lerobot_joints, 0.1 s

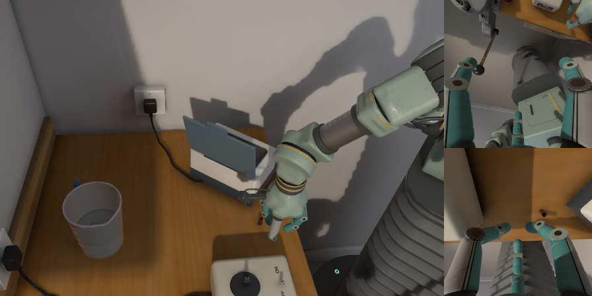R joints 133 -9 145 122 50 42 -99, 394 -338 59, 0 0 -100, -97 -22 0, 31, tips 0 -23 146, 20 12 147, -20 12 147. L joints 138 6 -90 73 -94 134 -66, 383 -24 412, 0 0 -100, 0 -100 0, 142, tips 0 82 147, 71 -41 147, -71 -41 147. Torso joints 358. Camera 909 -167 786, -61 -40 -69, -61 79 7
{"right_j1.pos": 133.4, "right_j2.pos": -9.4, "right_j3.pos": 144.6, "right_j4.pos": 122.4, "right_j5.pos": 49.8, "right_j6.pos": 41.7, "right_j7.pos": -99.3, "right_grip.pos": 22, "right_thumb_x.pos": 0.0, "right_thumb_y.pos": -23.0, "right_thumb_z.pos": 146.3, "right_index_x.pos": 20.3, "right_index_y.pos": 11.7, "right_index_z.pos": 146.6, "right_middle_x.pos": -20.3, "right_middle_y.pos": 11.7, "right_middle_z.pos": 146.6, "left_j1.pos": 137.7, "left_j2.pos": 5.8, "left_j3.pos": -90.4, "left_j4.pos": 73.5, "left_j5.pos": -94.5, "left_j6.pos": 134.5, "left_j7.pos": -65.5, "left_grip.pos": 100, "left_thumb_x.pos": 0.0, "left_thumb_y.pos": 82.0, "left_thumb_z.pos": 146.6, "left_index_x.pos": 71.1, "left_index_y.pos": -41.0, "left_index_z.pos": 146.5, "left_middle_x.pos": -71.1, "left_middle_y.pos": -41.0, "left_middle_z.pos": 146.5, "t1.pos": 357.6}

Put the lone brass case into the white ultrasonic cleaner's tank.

{"right_j1.pos": 133.7, "right_j2.pos": -8.8, "right_j3.pos": 145.1, "right_j4.pos": 122.5, "right_j5.pos": 49.0, "right_j6.pos": 40.1, "right_j7.pos": -102.0, "right_grip.pos": 1, "right_thumb_x.pos": 0.0, "right_thumb_y.pos": -14.1, "right_thumb_z.pos": 142.8, "right_index_x.pos": 8.2, "right_index_y.pos": 4.7, "right_index_z.pos": 141.0, "right_middle_x.pos": -8.2, "right_middle_y.pos": 4.6, "right_middle_z.pos": 141.0, "left_j1.pos": 137.7, "left_j2.pos": 5.8, "left_j3.pos": -90.4, "left_j4.pos": 73.5, "left_j5.pos": -94.5, "left_j6.pos": 134.5, "left_j7.pos": -65.5, "left_grip.pos": 100, "left_thumb_x.pos": 0.0, "left_thumb_y.pos": 82.0, "left_thumb_z.pos": 146.6, "left_index_x.pos": 71.1, "left_index_y.pos": -41.0, "left_index_z.pos": 146.5, "left_middle_x.pos": -71.1, "left_middle_y.pos": -41.0, "left_middle_z.pos": 146.5, "t1.pos": 357.7}
